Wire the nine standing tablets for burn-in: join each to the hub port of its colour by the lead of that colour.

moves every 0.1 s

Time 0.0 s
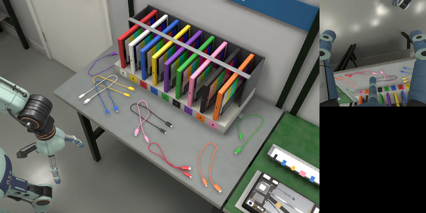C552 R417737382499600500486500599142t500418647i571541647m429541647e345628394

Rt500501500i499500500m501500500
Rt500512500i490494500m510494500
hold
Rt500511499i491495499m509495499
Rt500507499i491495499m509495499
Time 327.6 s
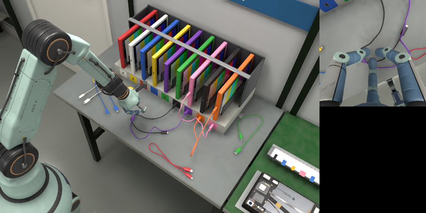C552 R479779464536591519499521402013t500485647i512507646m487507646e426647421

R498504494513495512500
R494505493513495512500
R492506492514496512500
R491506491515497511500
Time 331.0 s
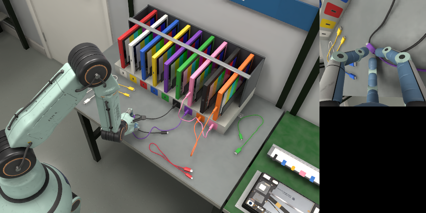C552 R468796463517568571484573434015t500483647i512507646m487507646e451666419

R501503505
R501503503
R501503502
R501503501
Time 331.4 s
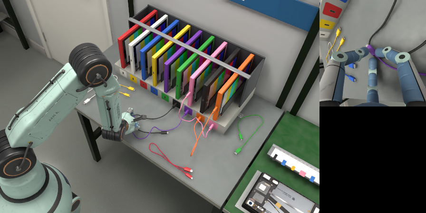C552 R468797464517568571484573434015t500483647i512507646m487507646e452667420

R500503500
R500503500
R500502500
R500502500
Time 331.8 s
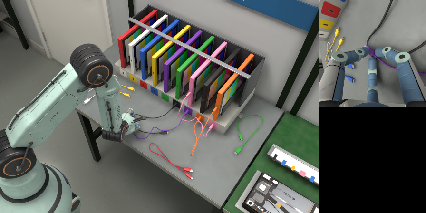C552 R468798464517568571484573434014t500483647i512507646m487506646e452668421

R500500500
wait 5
R500499499t500505500i497498501m503499501
R499499498499500499500
R499499498t500505500i496498500m504498500
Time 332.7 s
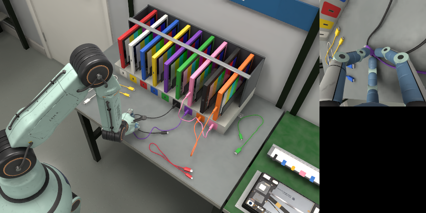C552 R468798464517568571484573433010t500486647i511506647m489506647e452668420

R500499499500500500500t500505500i495497500m505497500
Rt500505500i495497500m505497500
Rt500505500i495497500m505497500
Rt500505499i494497499m506497499
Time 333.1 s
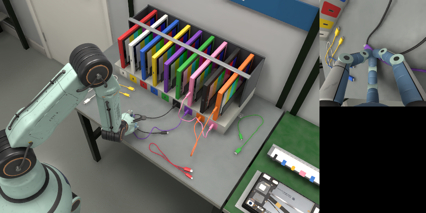C552 R468797463517568571484573433000t500491647i507504648m493504648e452668420

Rt500506500i493496499m507497499
Rt500507499m507496498
Rt500508499
Rt500508496i490494494m510494495
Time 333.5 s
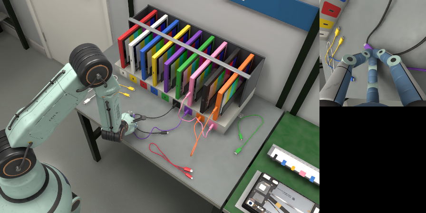C552 R468797463517568571484573433000t500493649i506504650m494504649e452668420

R500501501t500512493i485491490m515491491
Rt500513493i484490490m516490490
Rt500511494i487492492m513492492
Rt500511495
hold
R500499500
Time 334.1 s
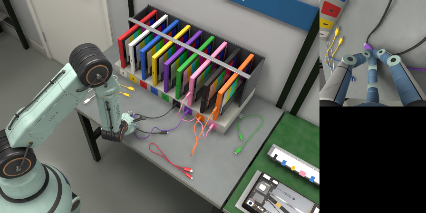C552 R468797463517568571484573433000t500493649i505503649m494503649e452668420

R500496500
R500492500
R500489500m514492492
R500485500t500512494i485491491m515492491
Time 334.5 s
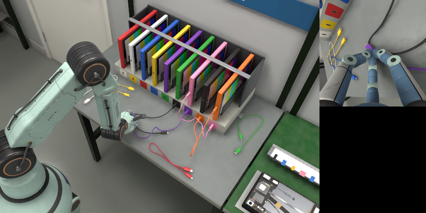C552 R468794463517568571484573433000t500493649i505503649m494503649e450665419

R500481500t500513493i484491490m516491490
R500485500t500514493i483490489m517490489
Rt500514492i482489488m518489488
Rt500515491i481489487m519489487
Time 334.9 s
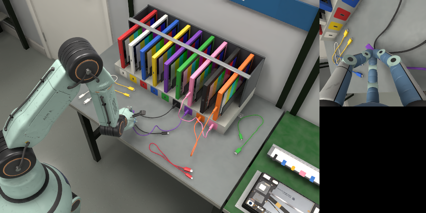C552 R468789463517568571484573433000t500494649i505503649m494503649e447659417

Rt500516491i480488486m520488486
Rt500516491i479487485m521487485
Rt500517490i478487484m522487484
Rt500518489i477486483m523486483
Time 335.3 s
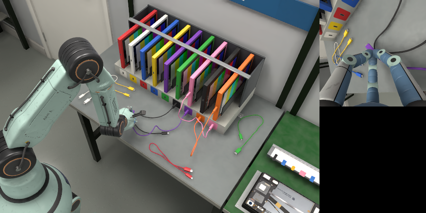C552 R468789464517568571484573433000t500494648i505503649m494503649e447660417

Rt500519489i476486482m524486482
Ri475485481m525485481
Rt500520488i474485480m526485480
Rt500521487i473484479m527484479
Rt500522487i472483478m528484478
Rt500523486i471483477m529483477
Ri470482476m530483476
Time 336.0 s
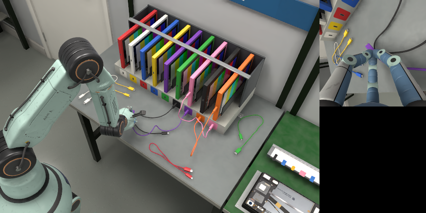C552 R468789464517568571484573433000t500494648i505503649m495503649e447660417

Rt500524485i470482475m531482475
Rt500525484i469481473m531482473
Rt500525483i468481472m532481472
Rt500526483i467481471m533481471
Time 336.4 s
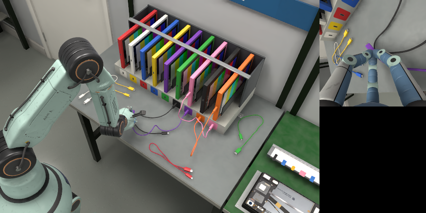C552 R468789464517568571484573433000t500494648i505503649m495503649e447660417

Rt500527482i466480470m534480470
Rt500528481i466480468m535480468
Rt500528480i465479467m535479467
Rt500529480i464479466m536479466
Rt500529479i463478465m537479465
Rt500530479i463478464m537478464
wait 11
R493503502500498500500
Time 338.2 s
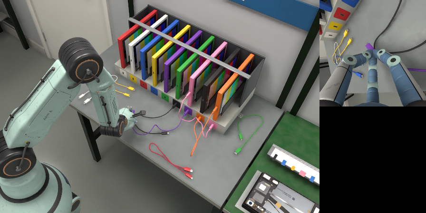C552 R468789464517568571484573433000t500495648i505503649m495503649e447660417

R486507503500497500500
R483509504500497500500
R483509504500496500500
R484508503500496500500
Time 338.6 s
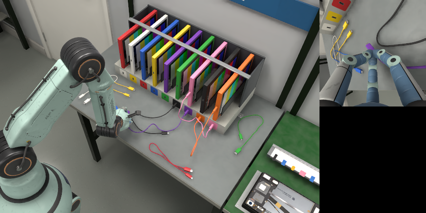C552 R462792465514568572488573433000t500495648i505503649m495503649e447662420

R485508503500497500500
R490509502
R497510501
R500508500
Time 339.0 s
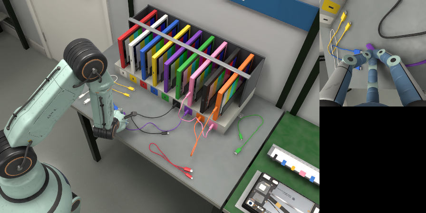C552 R457796466512568572489573432000t500495648i505503649m495503649e448666423

R500505500
R500503500t500525483i468481472m532481472
Rt500521487i473484479m527484479
Rt500520489i475485481m526485481
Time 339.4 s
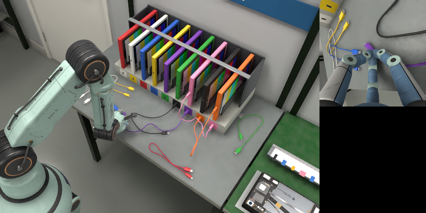C552 R457797466512568572489573433000t500494648i505503649m495503649e449667424

Rt500520488i474484480m527485480
Rt500521487i472484478m528484478
Rt500522486i472483477m528484477
Rt500523485i471483476m529483476
R500500500t500524485i470482475m530482475
Rt500525484i469482474m531482474
Ri468481472m532481472
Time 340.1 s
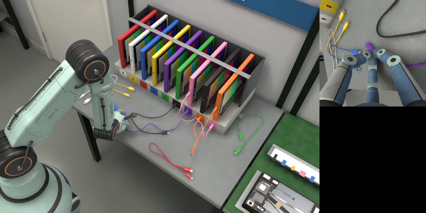C552 R457797466512568572489573433000t500494648i505503649m495503649e449667424

Rt500526483i467481471m533481471
R500500500t500527482i466480470m534481470
Rt500527481i466480469m534480469
Rt500528481i465480468m535480468
